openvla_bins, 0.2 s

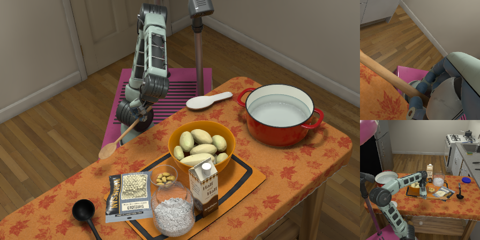R -158 -1 2026, 10 78 61, -78 -32 54, 1, tips 15 28 91, 16 46 92, 5 38 53, -8 35 47, -18 35 43. Camera 2369, -7 -74 -67

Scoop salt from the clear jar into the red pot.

119 116 111 128 106 107 0 128 128 128 128 128 128 128 128 128 127 129 127 128 128 128
